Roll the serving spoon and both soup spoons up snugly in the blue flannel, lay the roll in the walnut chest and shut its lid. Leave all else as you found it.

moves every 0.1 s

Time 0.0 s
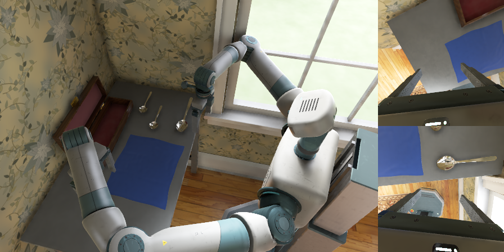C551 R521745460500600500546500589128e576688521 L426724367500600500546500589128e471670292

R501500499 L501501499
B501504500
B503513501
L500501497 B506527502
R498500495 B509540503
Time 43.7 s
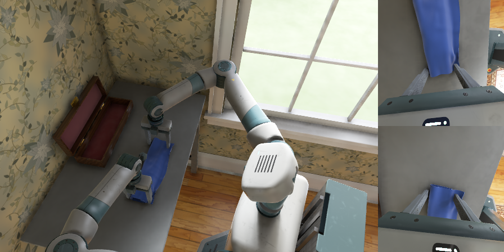C551 R469773447499600501597501476083e546693482 L453773378500600500597500476084e428690295

R501500498500500500460 L501500499500500500460
R500500499500500500490 L501500499500500500460
R500500499500500500490 L501500499500500500490
R500500499500500500490 L500500498500500500490
R501500498500500500490 L500500498500500500490
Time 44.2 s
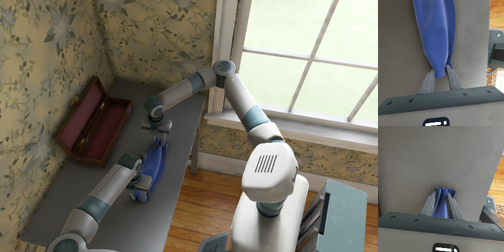C551 R469773447499600500597501476033e546693482 L453773378500600500597500476034e428690295

R501500498500500500490 L500501498500500501490
R501500498500500500490 L501501499500500501490
R500500498500500500490 L501501499500500500490
R500500498500500500490 L501500499500500500494
R500500498500500500490 L501501499500500500494
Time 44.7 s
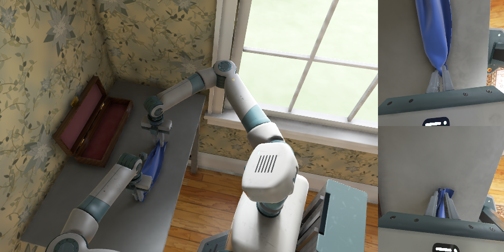C551 R469773447499600500597501476020e546693482 L453773378500600500597500476008e429690295

R501501498500500500490
R501501499500500500490 L500501499
R500503499500500500493
R500503499500500499493
R500503499500500499495
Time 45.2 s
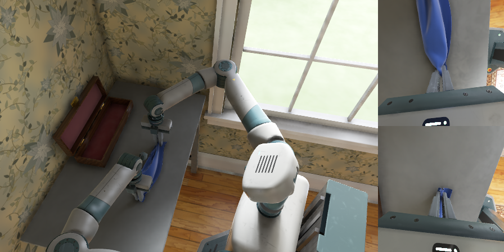C551 R469772447499600500597501476007e546693482 L453773378500600500597500476008e429690295

hold
hold
hold
hold
hold
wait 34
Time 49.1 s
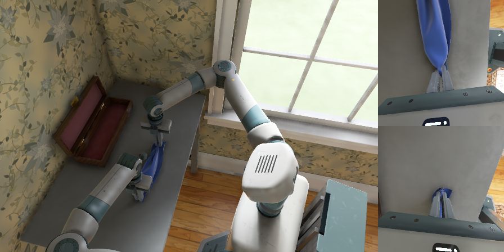C551 R469772447500600500597500476006e546693482 L453773378500600500597500476008e429690295

hold
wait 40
R501486498e500495499 L501485499
R501471498e501487498 L501470499
R500457498501500501500 L501457500
R499454498 L500453500
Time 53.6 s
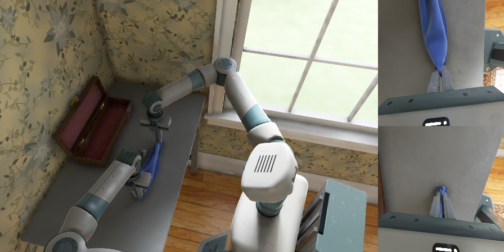C551 R469765447500600500597500476006e546688481 L453766378500600500597500476007e429686295

R494458503501500502500 L495458504501500501500
R486464509501500503500 L487464510501500503500
R475474519501500506500 L476475520502499506500e509487523
R466483527502500508500 L467483528502499509500
R457491536503500510500 L458491536503499511500
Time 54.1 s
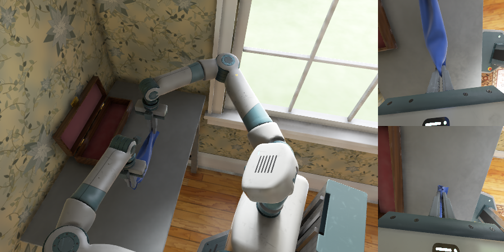C551 R463752451495600501597505477006e546683480 L448753382496600501597504476007e432678297

R452496540504499512500e486509497 L452495540503500512500
R448498543504499513500 L448498542504500513500
R447499544504499514500 L447499543504499514500
R447499544504499514500 L448499543504499514500e515509547
R447499544504499514500 L448499544504499514500e517510549
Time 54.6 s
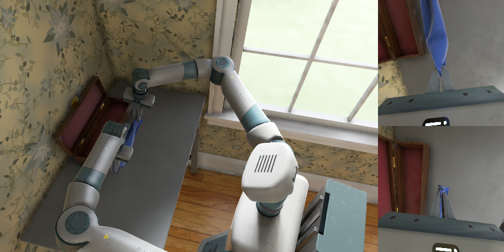C551 R443750468479598504595522478006e541686478 L427751399479598504595521478007e436678310

R447498544504500514500 L448498544504499515500e519512550
R446498544504500515500 L447498543504500515500e521515552
R446498544504500515500 L447498543504500515500
R447498544505499515500 L448498543504500514500
R448498544505499514500e461523481 L448498542504499514500
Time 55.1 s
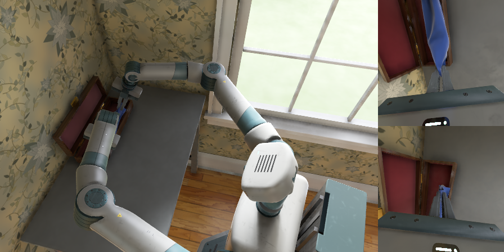C551 R417750488459591508589542480006e532691475 L403750420460591508589541480007e442681327

R451498541504499513500e459523477 L451498539504499514500
R466498528503500510500e466519481 L466498526503500511500
L483499513502500507500
R496499502 L495499502
hold
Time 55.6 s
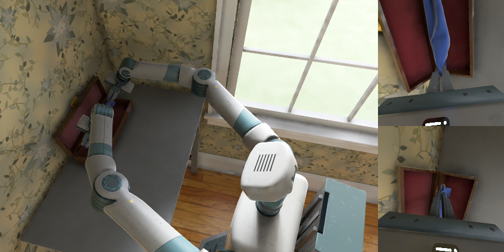C551 R404750500449585510583552482006e523695470 L389749431449585510583552482007e449686338

hold
hold
R501500498
hold
hold
hold
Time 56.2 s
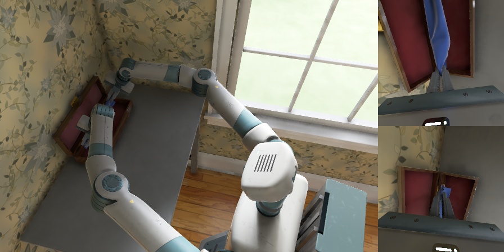C551 R404749500448585511583553482006e523695470 L389749431448585511583553482007e449687338

hold
hold
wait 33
R502511498 L502512497
R502523498 L502525497
R502534498 L502535497
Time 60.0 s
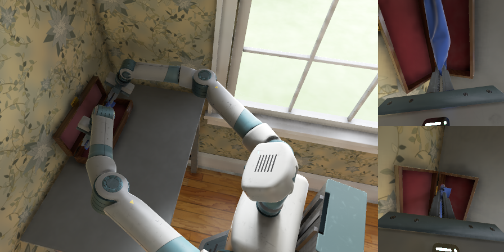C551 R404752500448585511583553482006e523697471 L389752431448585511583553482007e448688338

R503535498 L503536497
R506533497 L506532496
R509528496 L509529496e508525514
R510524496e498519500 L509525496e509521514
R509520496501500500522e498517499 L509522496501500500521
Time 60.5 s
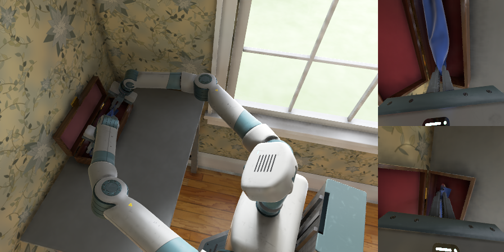C551 R405765500448585511583553482006e526704473 L391765431448585511583553482007e447695338

R506514496e495513497 L506515496e509516514
L504508497e509516514
R502502497500500500500 L502502497500500500500e510516516
hold
L501502498
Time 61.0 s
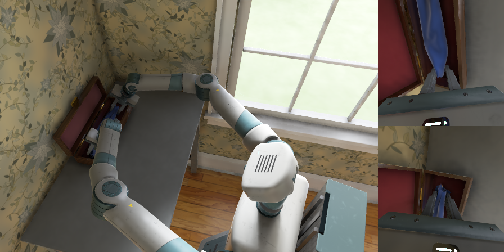C551 R407769499448585512583553483028e527704474 L392769431448585511583553482028e446696338

hold
hold
R508490496 L508488496
R515478495 L515475495
R520465494 L521462494
R522458492501499500537 L525458491
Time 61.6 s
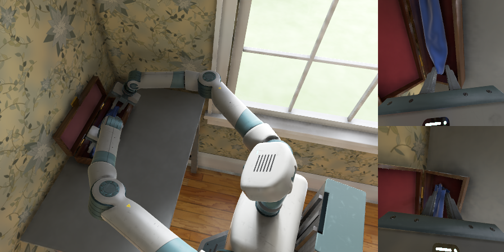C551 R410764499448585511583553482028e531701476 L396763430448585511583553482028e446691336

R518459490502496499500 L526461484500500499500e504478498
R510462488505491496500 L527467474499500497500
R496463483512481492500 L530474457498500494500
R482463476520470488500e457481472 L534480442498500491500
R471462472527462488500e451481466 L536484431498500489500
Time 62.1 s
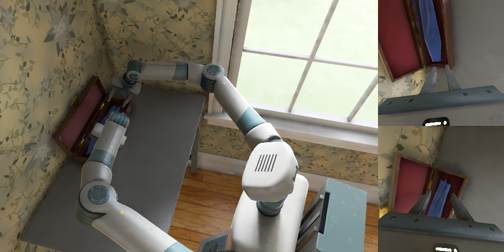C551 R412748494451587512587548504065e531692475 L408750419452587510585549482028e442678323

R466462470531459490500e452483465 L538485427498500489500
R464461471532458494500e461486468 L539486427497500489500
R462460472533457498500 L538486432497500489500
R461459472533457503500 L527490451
R459458470533457508500 L515495472
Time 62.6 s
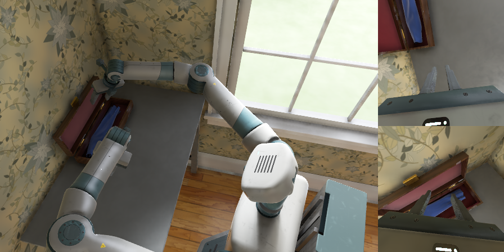C551 R397731483448583522567524571065e518683463 L423743391464593509591537480028e435671298

R458459468531457513500
R460461469528459515500
R472471477519471512500e498512501
R486483485511484508500e495508500
Re495509500
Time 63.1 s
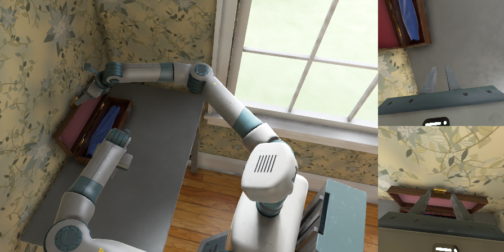C551 R382717472426565516521501598065e519682464 L424743389466594508592535480028e435670297

R501499496501499501500
hold
R501501498
hold
hold
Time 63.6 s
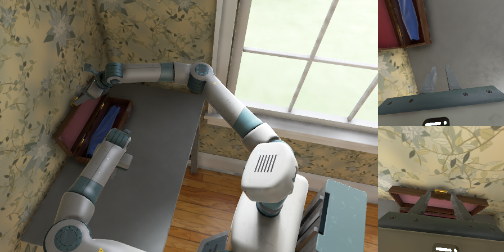C551 R382717472425564516521500598065e519683464 L424743389466594508592535480028e434670297

hold
R502500498
L501500498
R503500498
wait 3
L501500499
hold
R497503498
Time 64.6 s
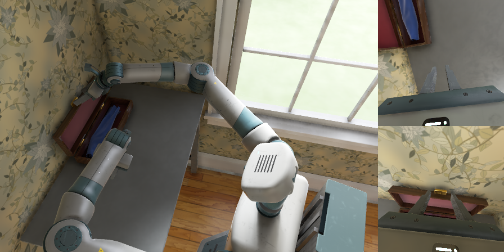C551 R383717472425564516521500598065e519683464 L424743389466594508592535480028e434670297

R490510499 L501500498
R484516500
R483517500
R485515501
R487513500
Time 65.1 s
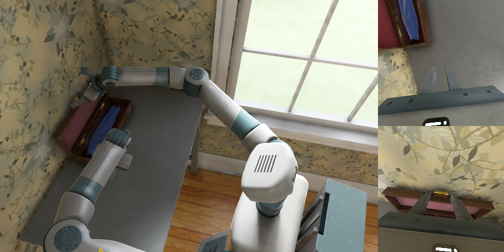C551 R377723473425565516520500598065e513686460 L424743389466594508592535480028e434670297

R490510501
hold
hold
hold
R502499497500500500493
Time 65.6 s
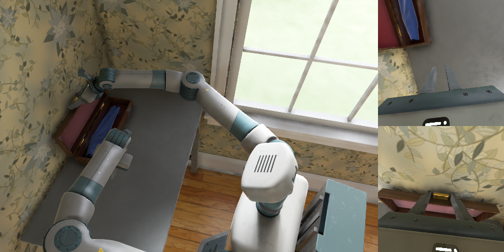C551 R373725474425564516521500598065e511689458 L424743389466594508592535480028e435670297

hold
R501500497500500500493
hold
R502500497500500500493
hold
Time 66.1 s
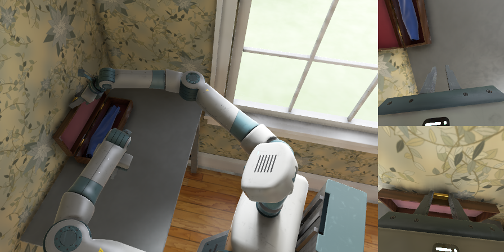C551 R373725474425564516521500598049e510689458 L424743389466594508592535480028e435670297

hold
hold
R502499497500500500493
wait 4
R519496493500500498500e507499506
R537494489499500495500
R553495486498500492500
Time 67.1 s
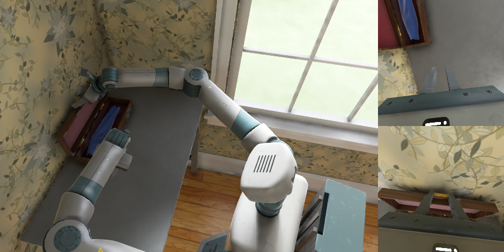C551 R377724473426565516521500598050e514686461 L424743389466594508592535480028e435670297

R558500485498499491500
R557508485498500491500
R555514485498500491500e528500520
R553521486497500490500e527503518
R551527486497499490500
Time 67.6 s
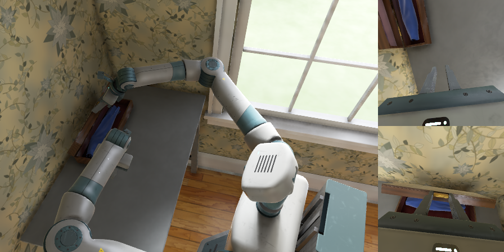C551 R400727468434574514521500598050e530682471 L424743389466594508592535480028e435670297

R547533487497500490500
R543539488498500490500
R538544489497500490500
R532547490497500490500e506521508
R524544492498500492500e501519505
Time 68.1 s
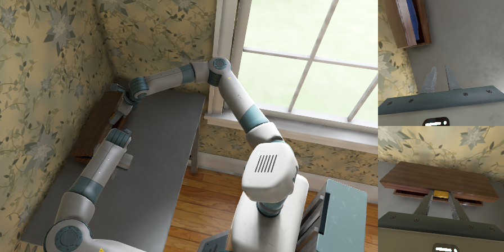C551 R419745464445583512521500598050e538686477 L424743389466594508592535480028e434670297

R517539494498500493500e499517503
R512531495498500495500
R508524496499500495518
R505514497499500497500
hold
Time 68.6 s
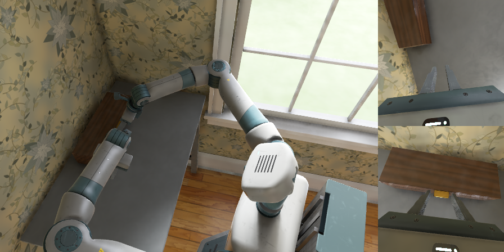C551 R423756463450586511521500598068e538689478 L424743389466594508592535480028e434670297

hold
hold
hold
R510482496
R520464494
R529448492
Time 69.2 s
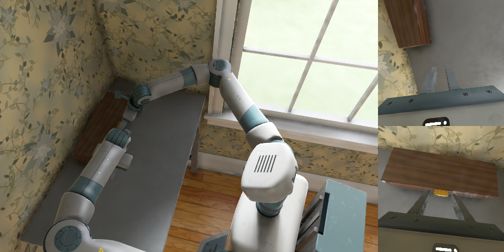C551 R425752463451586510521500598068e541688479 L424743389466594508592535480028e434670297

R531447491e521481504
R522463493
R511481495
R503495497
hold
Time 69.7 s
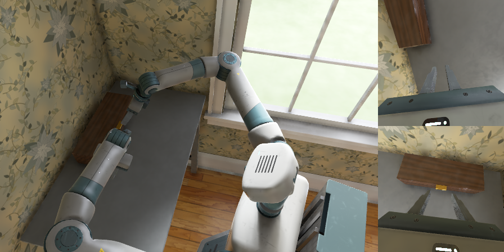C551 R433738461450586510521500598068e547681480 L424743389466594508592535480028e434670297

hold
hold
hold
R501500498
hold
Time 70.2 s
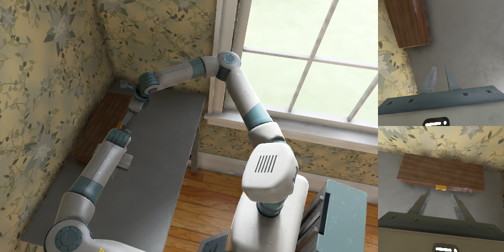C551 R433738461451586510521500598068e547681480 L424743389466594508592535480028e434670297

hold
hold
hold
hold
hold
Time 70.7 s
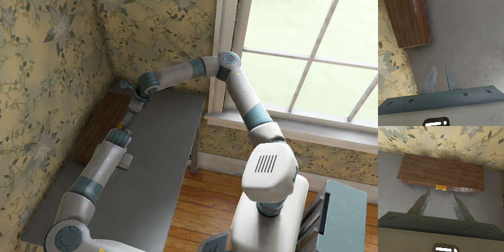C551 R433738461451586510521500598068e547681480 L424743389466594508592535480028e434670297

done
